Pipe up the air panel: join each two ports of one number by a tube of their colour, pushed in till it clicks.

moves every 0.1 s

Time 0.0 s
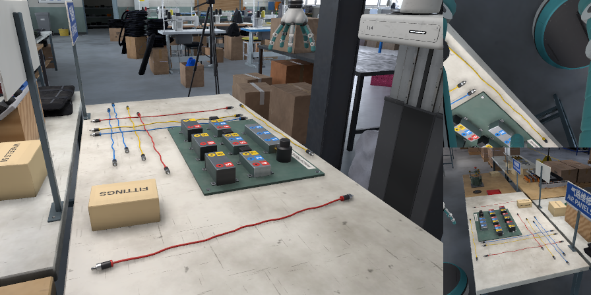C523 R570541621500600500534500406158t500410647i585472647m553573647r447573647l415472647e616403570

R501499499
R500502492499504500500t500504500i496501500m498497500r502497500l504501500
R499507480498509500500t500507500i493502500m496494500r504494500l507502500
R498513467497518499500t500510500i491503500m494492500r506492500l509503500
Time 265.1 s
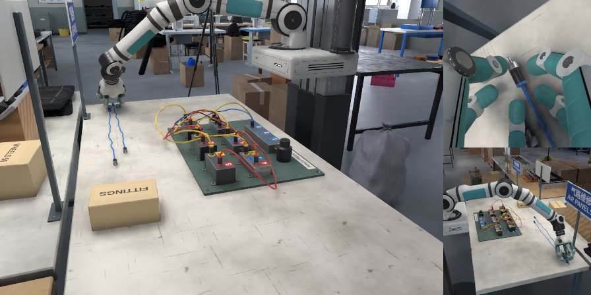C523 R375600624476577560528564429036t500473647i526492647m516521646r484521646l474491647e475495594

R502504499t500510500i490503500m494493501r505494501l510504500
R501503499t500511500i489504500m493492501r506493501l511504500
R501502499t500506500i489503500m493493500r507492501l511503500
R502502498t500505500i494502500m496496500r503497501l506502500
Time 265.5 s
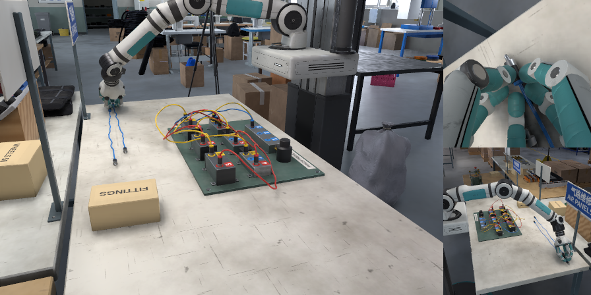C523 R375602623476577559528564429014t500485647i515495647m509511647r490512647l485495647e475496594

R502502498t500504500i495501500m497497500r504497500l504501500
R502501498t500509495i488504492m492490493r508491493l512504492
R502501498t500518488i475509481m484480482r516481482l526509481
R502501499t500501500i499501500m499500500r502500500l501501500
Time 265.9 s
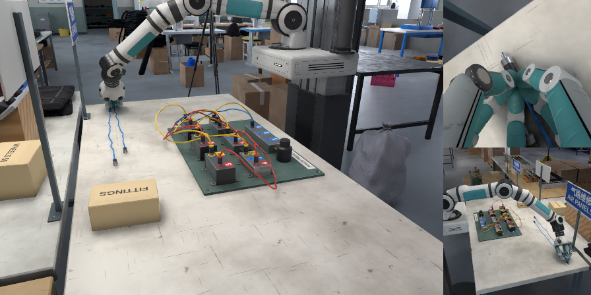C523 R376602622476577560528564429003t500490645i509497645m506507646r493507645l491497645e475497593

Rt500499501i499501500m499499500r502500500l501501500
Rt500503499i494502497m496495497r504496497l506502497
Rt500506496i490504494m494493495r506494495l509504494
R501498500t500501500i500501500m499501500r501501501l500501500
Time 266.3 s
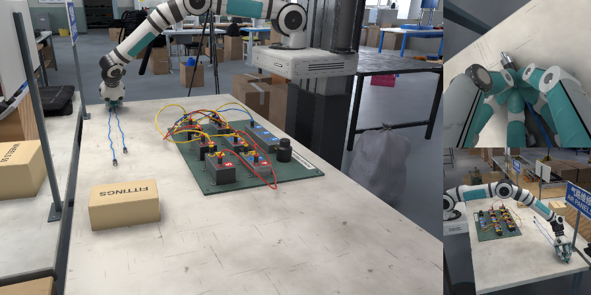C523 R376602622476577560528564429005t500489646i510496647m506507646r493508646l490496647e475496593

R501495501i500501500
Rr502501501
hold
Rr503499499
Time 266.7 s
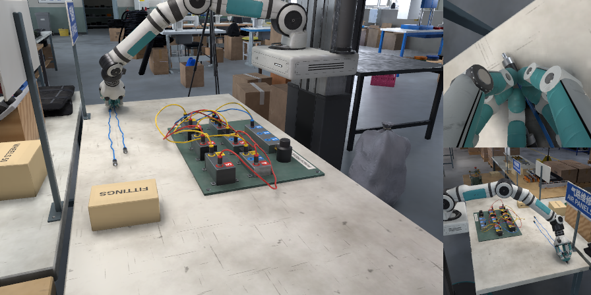C523 R376602622476577560528564429009t500488647i512496647m508510648r492510648l488496647e475496593

Rr503498498
R501497500m497498498
R501493500m496498498r503498498
R501488500r504497498
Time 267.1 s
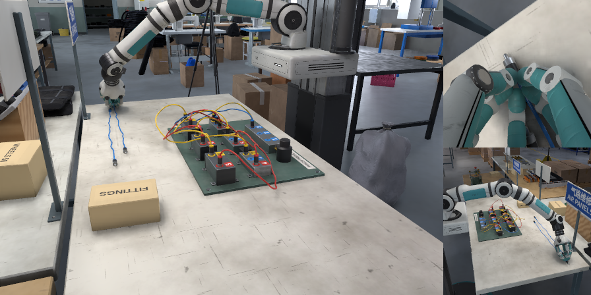C523 R376600622476577560528564429009t500488647i512496647m508510647r492510648l488496647e475495593

R501484501m496498498
R502481501r504497497
R501479500m495497497
R501483500r504497497
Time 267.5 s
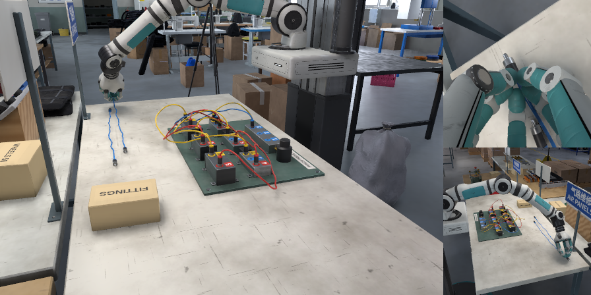C523 R376593622476577559528564429008t500488647i512496647m508510647r492510647l488496647e476489594

R501491501r505496497
Rm495497497
hold
R501499500m494497497r506496497
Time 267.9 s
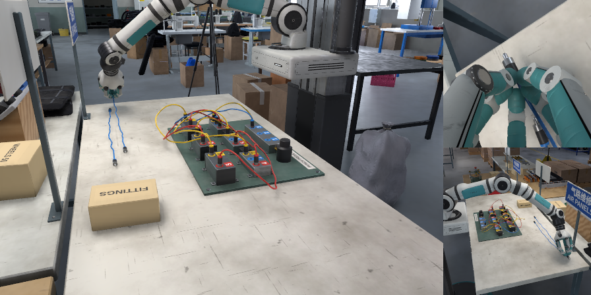C523 R376591622476577560528564429008t500488647i512496647m508509647r493509647l488496647e477488594

hold
hold
R501498500m493497497
hold
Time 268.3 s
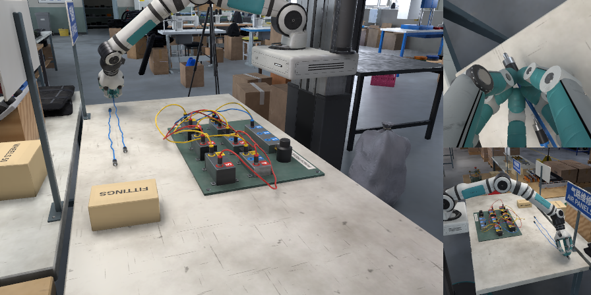C523 R376591622476577560528564429007t500488647i511496647m507509647r493509647l488496647e477487594

hold
Rr506496496
Rr507496496
R501497500m493496497
R501485500499501501500
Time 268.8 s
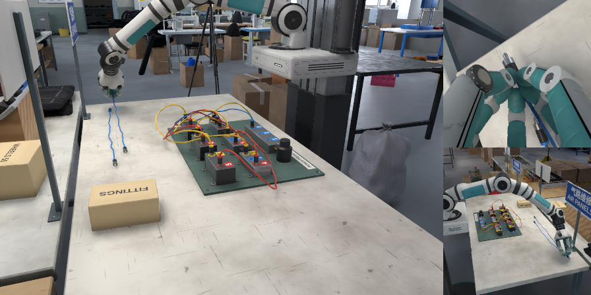C523 R376590622476577559528564428007t500488647i511496647m507509647r493509647l488496648e477487594

R502471500498503503500m492497497
R503454500497505505500
R505444497495506505500r508496496
R516446488494508506500m493497496
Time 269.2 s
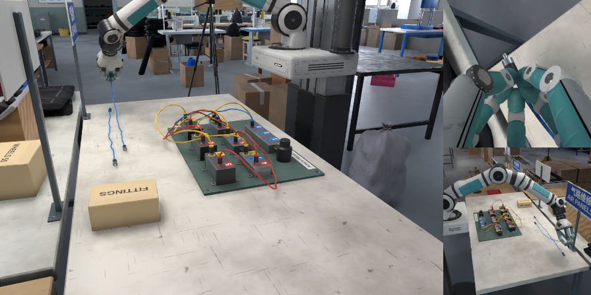C523 R378569621475579557518561423007t500488647i511496647m506509647r492509647l488496648e482474594

R530457478493510507500
R541474468493510507500
R547489463492511507500r509496495
R550497461491512508500
